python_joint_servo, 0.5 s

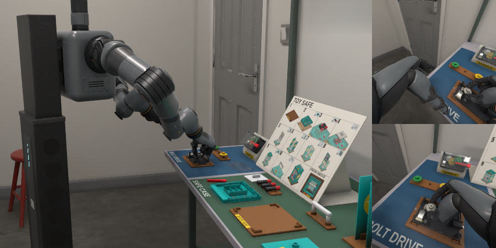R joints -3 79 -49 125 0 -31 115, 437 -228 26, 7 49 -87, 95 -30 -9, 9, tips 16 28 123, 25 62 125, 6 45 64, -13 42 57. L joints 49 21 -96 118 0 -103 162, 387 -111 90, 32 -48 -81, -77 -63 7, 96, tips 17 13 122, 29 -106 123, 6 -107 125, -18 -107 121. Torso joints 636. Base. Camera -514 -1567 508, 54 82 -21, 84 -55 0
right.servo_j([-0.048, 1.386, -0.847, 2.185, 0.004, -0.533, 2.011])
right.gripper.move(0.009)
right.move_thumb(0.016, 0.028, 0.123)
right.move_index(0.025, 0.062, 0.125)
right.move_middle(0.006, 0.045, 0.064)
right.move_ring(-0.013, 0.042, 0.057)
left.servo_j([0.864, 0.364, -1.678, 2.068, 0.002, -1.793, 2.824])
left.gripper.move(0.096)
left.move_thumb(0.017, 0.013, 0.122)
left.move_index(0.029, -0.106, 0.123)
left.move_middle(0.006, -0.107, 0.125)
left.move_ring(-0.018, -0.107, 0.121)
torso.move(0.636)
base.move(0.000, 0.000, 0.000)

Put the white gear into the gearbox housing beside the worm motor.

right.servo_j([-0.048, 1.384, -0.848, 2.183, 0.005, -0.533, 2.010])
right.gripper.move(0.015)
right.move_thumb(0.016, 0.024, 0.124)
right.move_index(0.025, 0.065, 0.125)
